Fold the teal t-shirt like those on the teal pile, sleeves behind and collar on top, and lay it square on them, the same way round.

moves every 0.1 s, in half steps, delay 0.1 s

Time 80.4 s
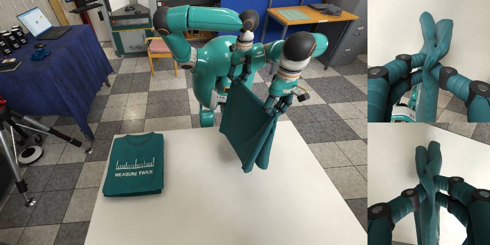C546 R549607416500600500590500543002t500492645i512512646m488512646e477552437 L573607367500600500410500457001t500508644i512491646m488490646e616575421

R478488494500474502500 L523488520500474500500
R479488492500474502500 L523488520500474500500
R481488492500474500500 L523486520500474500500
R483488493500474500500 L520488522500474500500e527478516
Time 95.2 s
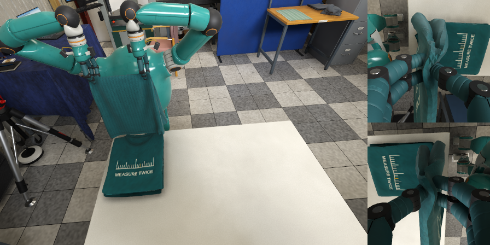C546 R397600418500600491494509599001t500493645i512512646m488511646e324559429 L452600421501600491507491401000t500508644i512491646m488490646e522558442

R495532508 L495532508
R498532502 L498534500
R499532492 L501532492
R500530482 L501530484502500500500
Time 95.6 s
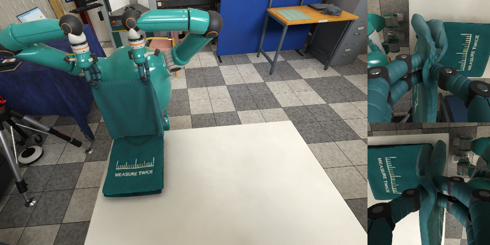C546 R396607418500600491493509599001t500493645i512512646m488511646e322561428 L451607421501600491507491401000t500508644i512491646m488490646e522559440

R502528474502500500500 L502528476
R503528468 L503528468502500500500
R503528464502500500500e503510486 L503526462502500500500
R503528460504500500500e505510484 L504528458504500500500
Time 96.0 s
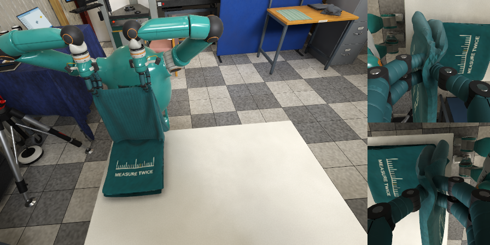C546 R396612412500600492493508599001t500493645i512512646m488511646e323563425 L451612416501600493507493401000t500508644i512491646m488490646e523562438

R504528458504500500500 L504530458504500500500
R504530456 L504532458
R504532456502500500500 L504530458502500502500
R503532460 L503530460
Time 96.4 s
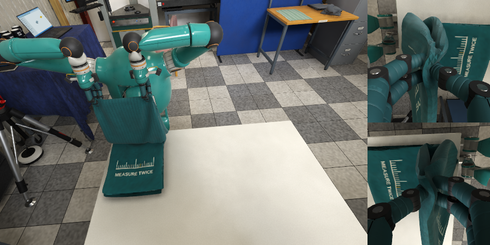C546 R397619402500600496493504600001t500493645i512512646m488511646e325567419 L452619406500600496507496400000t500508644i512491646m488490646e522567432

R503528466 L503528464502500500500
R502516480500498500500 L502516480
L501504494
hold
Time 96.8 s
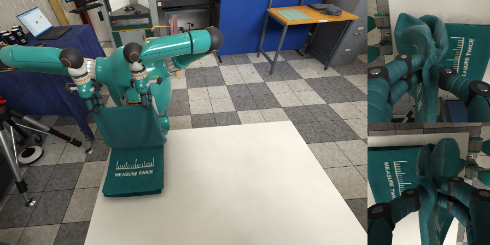C546 R398623397500600496493504600001t500493645i512512646m488511646e326569417 L453623400500600497507497400000t500508644i512491646m488490646e521569429

hold
hold
hold
L500500500
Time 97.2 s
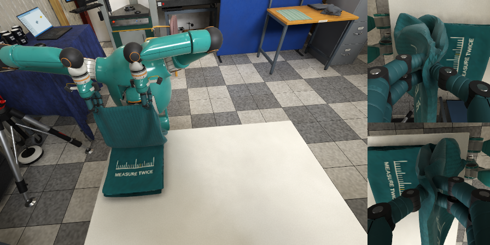C546 R398623397500600496493504600001t500493645i512512646m488511646e325569417 L453623401500600497507497400000t500508644i512491646m488490646e521569429

hold
hold
hold
hold
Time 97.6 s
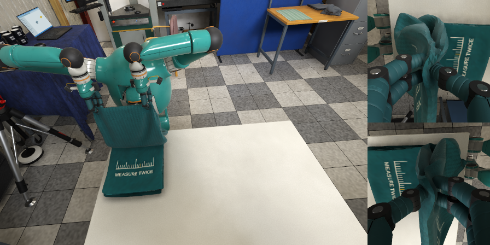C546 R398623397500600496493504600001t500493645i512512646m488511646e325569417 L453623401500600497507497400000t500508644i512491646m488490646e521569429

hold
hold
hold
hold
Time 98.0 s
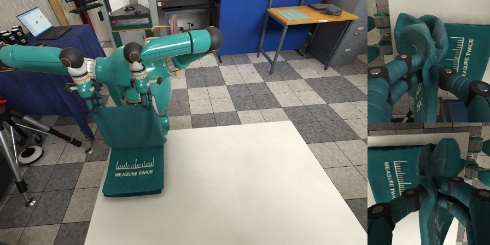C546 R398623397500600496493504600001t500493645i512512646m488511646e325569417 L453623401500600497507497400000t500508644i512491646m488490646e521569429

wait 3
R499488506 L499488506
R499474512 L499474512
R498462520498500500500 L498462520498500500500e497478518
R498454526496500500500 L498454526496500500500
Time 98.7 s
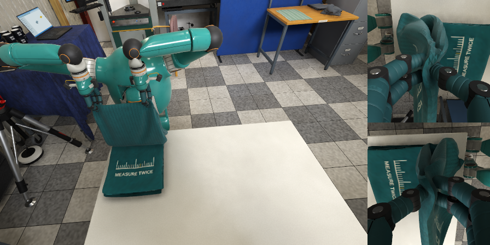C546 R398619399500600496493504600001t500493645i512512646m488511646e325568418 L452620402500600496507496400000t500508644i512491646m488490646e521568430

R497448530496500500500 L497448530494500499500
R497446532496500500500 L497446532
R497444534496500500500e498474528 L497444534496500500500
R497446536496500500500 L497444536496500500500
